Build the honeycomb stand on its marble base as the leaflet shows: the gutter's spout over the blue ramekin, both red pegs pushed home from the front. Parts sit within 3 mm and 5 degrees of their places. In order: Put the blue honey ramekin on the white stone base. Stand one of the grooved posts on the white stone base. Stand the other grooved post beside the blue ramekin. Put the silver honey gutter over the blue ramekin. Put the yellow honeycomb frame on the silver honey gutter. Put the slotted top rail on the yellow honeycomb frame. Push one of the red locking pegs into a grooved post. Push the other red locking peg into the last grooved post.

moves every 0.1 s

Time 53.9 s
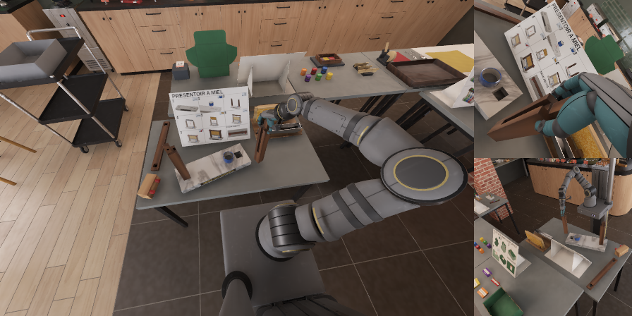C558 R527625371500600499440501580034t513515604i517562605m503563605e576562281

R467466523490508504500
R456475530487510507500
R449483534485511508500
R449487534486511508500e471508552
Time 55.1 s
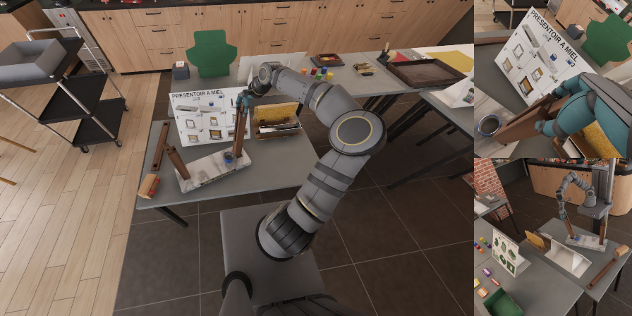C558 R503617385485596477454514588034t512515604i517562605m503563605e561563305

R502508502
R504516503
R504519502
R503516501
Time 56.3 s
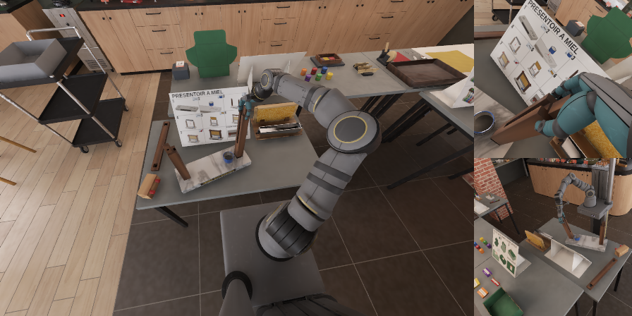C558 R506624389485596477454514588034t512515604i517562605m503563605e562566308

R495503490505500498500
R491503481509500497500
R488504472511500496500
R487506468512500495500
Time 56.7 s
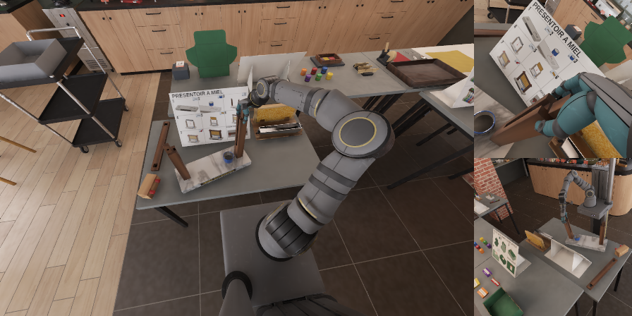C558 R503626383488598486455507589034t512515604i517562605m503563605e561561303

R488510470511500495500
R490512476509500496500
R494511485
R497508493
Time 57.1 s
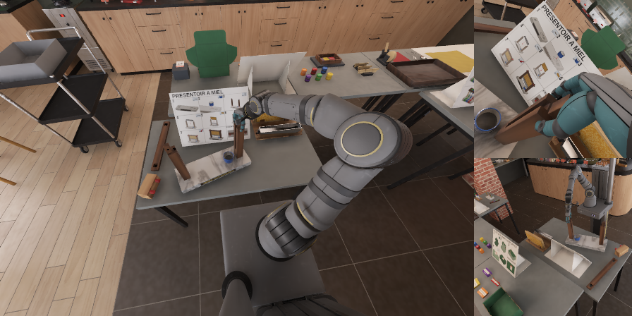C558 R500630376492600496455500589034t512515604i517562605m503563605e556554294

hold
hold
hold
Rt501517497i500488498m501494499
Rt500506499i500496499m500498499
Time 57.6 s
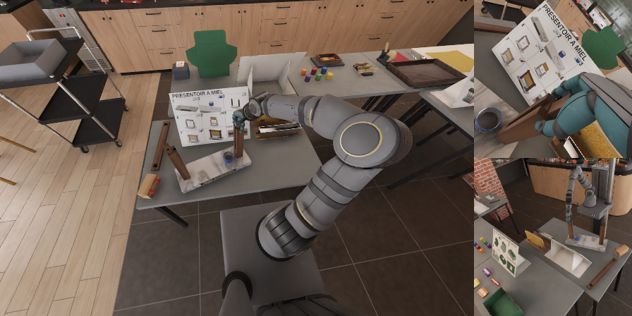C558 R500630376492600496455500589035t512515604i517562605m503563605e556554294

Rt500499500i500501500m500501500
Rt500499500i500502500
Rt500499500i500502500m500502500
Rt500498500i500502500m500503500
Rt500495500i500505500m500506500
R500497500t500490500i500510500m500510500
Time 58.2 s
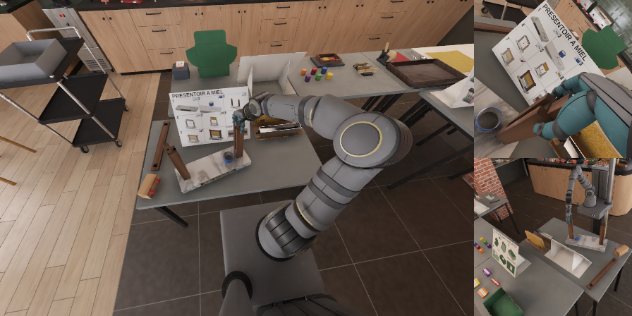C558 R500630376492600496455501589044t512510604i517567605m503568605e556554294

R500486500t500488500i500513500m500512500e505500496
R501472500
R501458501
R502451501
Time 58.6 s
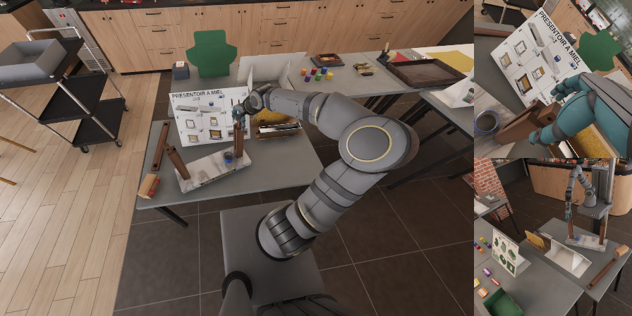C558 R500621376492600496455500589066t512500605i517578605m503578605e557553292

R508455506500501500500
R517467511500502500500
R529492520501503499500
R538516527501505499500
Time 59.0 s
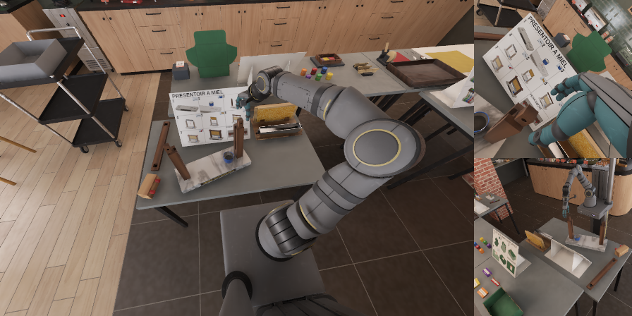C558 R506612380493600497457500590067t512499604i517579605m503578605e559553290

R544534531501506498500
R546541532501506498500
R547543533501506498500
R547543533501506498500
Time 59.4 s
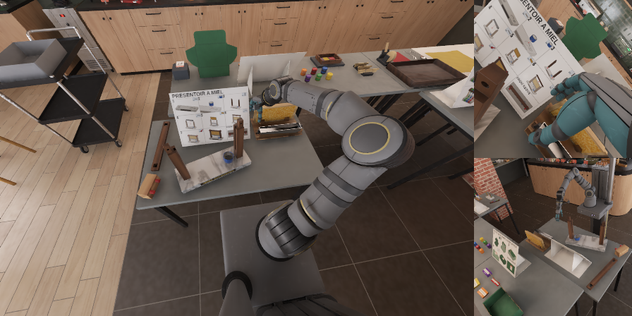C558 R520625390494600498463500593067t512499604i517579605m503578605e563558296

R547543533501506498500e517527525
R547543532501506498500
R547543532501506498500
R547543532501506498500
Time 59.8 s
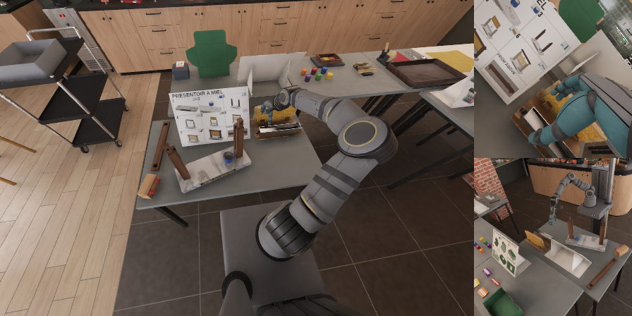C558 R536639401496600498469500595067t512499604i517579605m503578605e568568305

R547543533501507498500
R546543533501507498500
R546543533501506498500
R547543532501506498500
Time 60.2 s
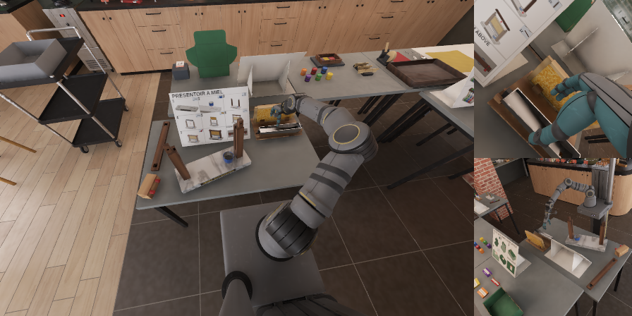C558 R551653412498600499476501597067t512499604i517579605m503578605e571580313

R547543532501506498500
R544542531501506498500
R535539525501505498500
R525534518501504499500
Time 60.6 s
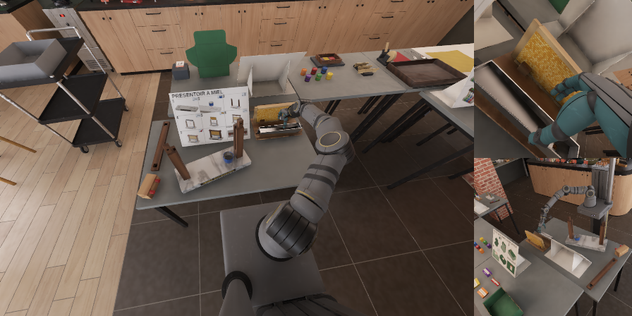C558 R564667421499600499482501598067t512499604i517579605m503578605e571596320

R514522510
R507511504
hold
hold
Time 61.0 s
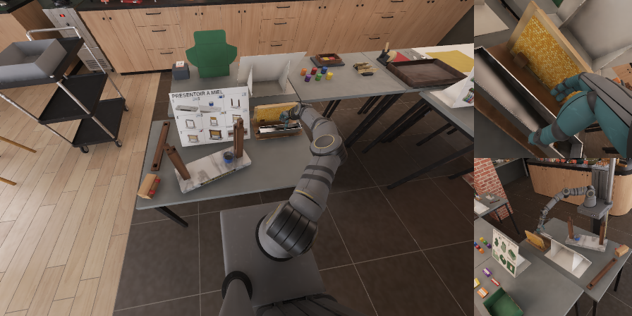C558 R567671423499600500484500599067t512499604i517579605m503578605e570601323

hold
hold
R500510500t501501500
R500520500501500499500t501507501i500496501m501498500
R500527500t500502500i500498500
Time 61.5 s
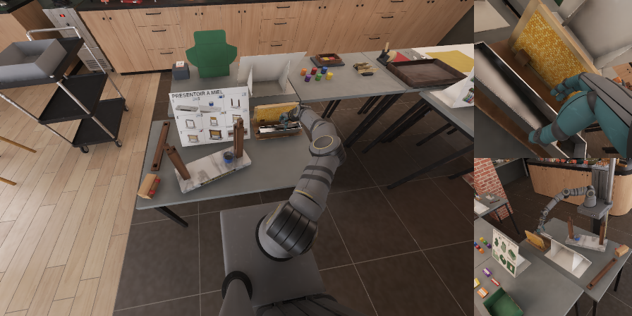C558 R567675423500600500484500599063t513502605i517577606m503578605e569603323

R500527500t500505500i500497500
R501518500t500511500i500493500m500496500
R501510499t500499500i500501500m500499500
Rt500507500i500496500m500496500
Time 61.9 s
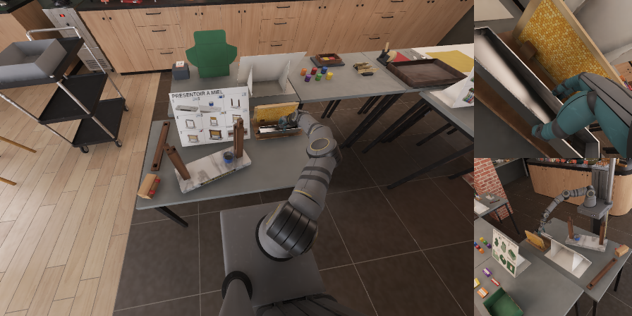C558 R567680423500600501483499599054t513507605i517574606m504575605e569607324

Rt500495500i500502500m499500500
R500500500
Rm500501500
Rt500502499i500498499m500495500
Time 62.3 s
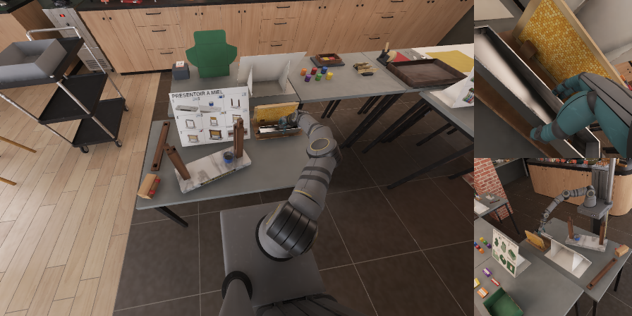C558 R567681423500600501484499599057t513504605i517574606m503575605e569607324

Rt500502499
Rt500503500i500497500m500495500
Rt500505500i500494500m500495500
Rt500505500m500495500
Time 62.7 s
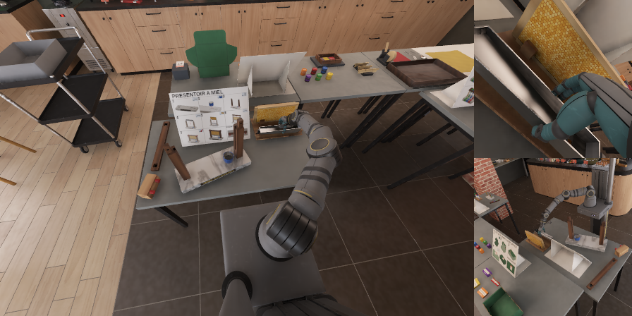C558 R567681423500600501484499599047t513509605i517569605m503568605e569607324

Rm500495500
Rt500499500i501500500m500499500
Rt500507500i500496500m500498500
Rt501514499i500492500m500496499
Rt501519497i500489498m500494498
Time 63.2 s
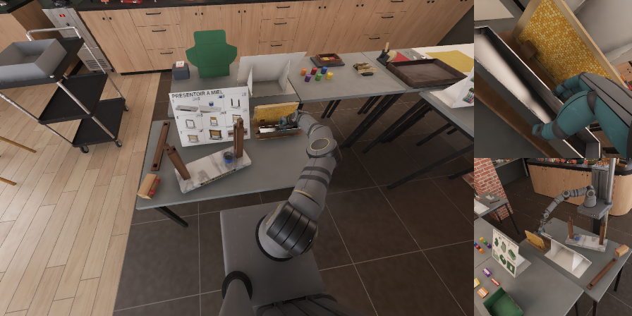C558 R567681423500600501484499599044t513511605i518567606m503567606e569607324

R500493500i500489498
R500480500t501519497i500488498m500492498
R500466500e505482495
R500456500
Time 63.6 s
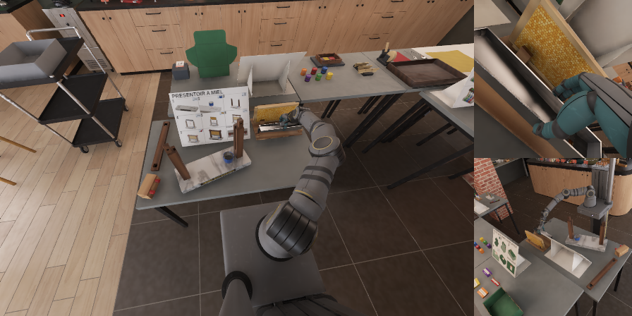C558 R567674423500600501484499599043t513511605i518566605m503567605e570604323

R500447500
R500438500
R497432498
R492429495
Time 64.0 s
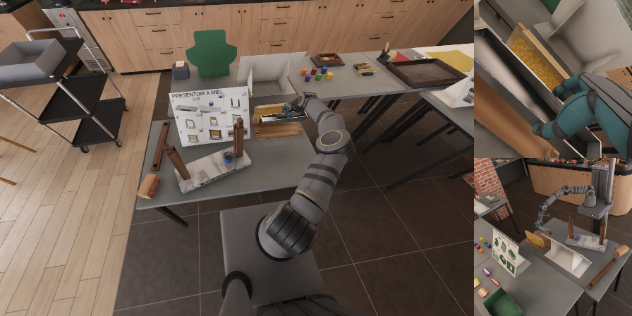C558 R567654423500600501484499599043t513511605i518566605m503566605e570594320

R484431490499499500500
R475435484498498501500
R467440479498497501500e496461480
R461444475498496501500
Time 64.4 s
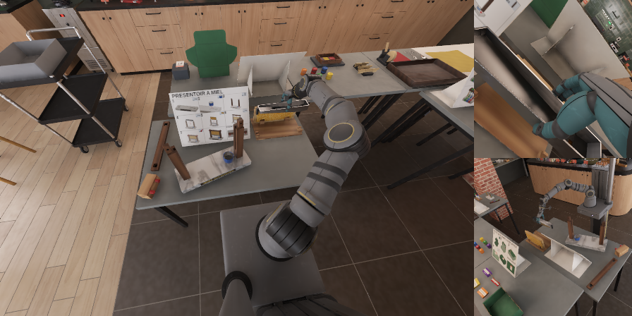C558 R558634417500600500482500598043t513511605i518566605m503566605e569581315

R458447473498496500500
R456449472498496500500
R455449472497496500500
R455449472497495500500
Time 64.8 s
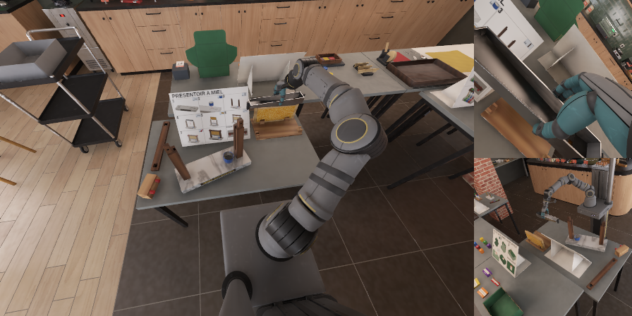C558 R545617408500600498477502597043t513511605i518566605m503566605e565568308

R455449472497495501500
R455450471498495501500e484477482
R453452470498496501500e484479482
R451456468498496500500
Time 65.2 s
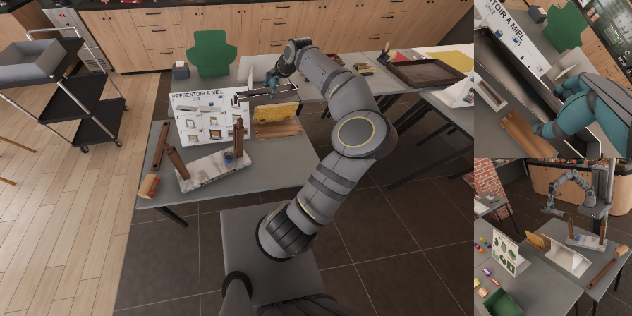C558 R530601399500600496472504596043t513511605i518566605m503566605e560560302

R447463467497495500500
R444471465497495500500
R441481464497494500500
R440490462497494500500
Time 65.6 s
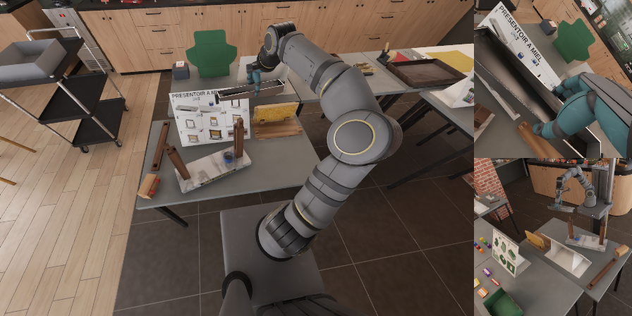C558 R512592387501600493467507594043t513511605i518566605m503566605e553554296

R440499462497494500500e482488485
R440507462497495500500e483490487
R441512462497495500500
R441515462497495500500
